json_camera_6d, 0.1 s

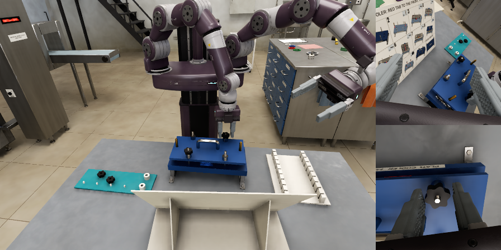R 160 37 888, 5 86 51, 100 -3 -5, 39. L 340 -58 599, -87 48 6, -35 -70 62, 94. Base. Camera 651, -4 -85 -52
{"right": {"position": [0.160, 0.037, 0.888], "rotation": [0.027, -0.512, 0.859, 0.998, -0.028, -0.049], "gripper": 0.039}, "left": {"position": [0.340, -0.058, 0.599], "rotation": [-0.340, -0.523, -0.781, -0.349, -0.701, 0.622], "gripper": 0.094}, "base": [0.000, 0.000, 0.000]}

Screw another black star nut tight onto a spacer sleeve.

{"right": {"position": [0.160, 0.036, 0.887], "rotation": [0.009, -0.514, 0.858, 0.999, -0.040, -0.034], "gripper": 0.039}, "left": {"position": [0.340, -0.058, 0.599], "rotation": [-0.340, -0.523, -0.782, -0.349, -0.701, 0.621], "gripper": 0.094}, "base": [0.000, 0.000, 0.000]}
